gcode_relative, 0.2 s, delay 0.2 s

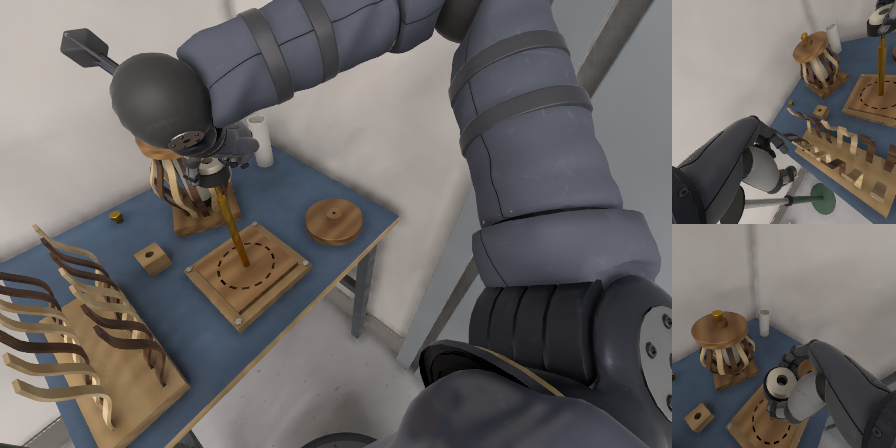R 530 -126 295, 42 22 -88, 48 -88 0, 49, tips 16 13 125, 24 77 126, 6 78 125, -10 43 56, -22 42 51. L 490 211 310, 0 0 -100, -95 32 0, 11, tips 15 -29 124, 15 -65 125, 6 -44 74, -10 -40 66, -22 -39 60. Base. Camera 113 -49 570, 53 -42 -73, -62 -79 0

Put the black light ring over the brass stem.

T1 G91 G1 X0.2 Y0.0 Z-13.1 A0.0 B0.0 C0.0 S34.8
T2 G91 G1 X0.0 Y0.0 Z0.0 A0.0 B0.0 C0.0 S10.8
